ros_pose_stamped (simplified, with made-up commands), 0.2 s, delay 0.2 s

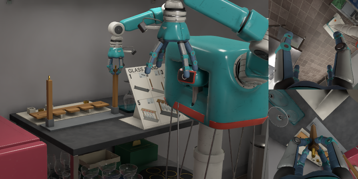R 175 -578 224, 0 1 -100, 97 24 0, 14, tips 0 -13 121, 14 0 121, 0 14 121, -13 0 121. L 436 398 436, 0 0 -100, 0 -100 0, 126, tips 0 73 123, 73 0 123, 0 -73 123, -73 0 123. Base. Camera 1046 1419 656, -43 -87 -23, -90 43 3
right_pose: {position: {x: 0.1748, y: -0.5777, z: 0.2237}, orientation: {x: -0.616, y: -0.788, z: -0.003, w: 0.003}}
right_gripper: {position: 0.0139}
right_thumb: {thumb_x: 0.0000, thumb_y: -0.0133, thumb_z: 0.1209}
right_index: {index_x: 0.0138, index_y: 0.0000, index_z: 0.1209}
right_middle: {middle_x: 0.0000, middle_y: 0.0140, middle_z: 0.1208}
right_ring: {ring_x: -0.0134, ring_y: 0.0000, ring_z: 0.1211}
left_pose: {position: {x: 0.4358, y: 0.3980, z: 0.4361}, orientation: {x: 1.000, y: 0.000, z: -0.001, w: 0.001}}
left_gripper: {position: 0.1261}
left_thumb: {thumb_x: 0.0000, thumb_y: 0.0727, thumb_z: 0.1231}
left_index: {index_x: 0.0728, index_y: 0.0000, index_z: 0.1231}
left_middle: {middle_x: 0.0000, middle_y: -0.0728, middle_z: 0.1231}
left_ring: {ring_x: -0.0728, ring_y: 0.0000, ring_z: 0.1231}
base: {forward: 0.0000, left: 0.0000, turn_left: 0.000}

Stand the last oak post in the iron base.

right_pose: {position: {x: 0.1752, y: -0.5770, z: 0.2140}, orientation: {x: -0.616, y: -0.788, z: -0.004, w: 0.003}}
right_gripper: {position: 0.0003}
right_thumb: {thumb_x: 0.0000, thumb_y: 0.0032, thumb_z: 0.1104}
right_index: {index_x: -0.0112, index_y: 0.0010, index_z: 0.1039}
right_middle: {middle_x: 0.0010, middle_y: -0.0109, middle_z: 0.1047}
right_ring: {ring_x: 0.0125, ring_y: 0.0010, ring_z: 0.1022}
left_pose: {position: {x: 0.4355, y: 0.3982, z: 0.4362}, orientation: {x: 1.000, y: 0.000, z: -0.001, w: 0.001}}
base: {forward: -0.0002, left: 0.0000, turn_left: 0.000}
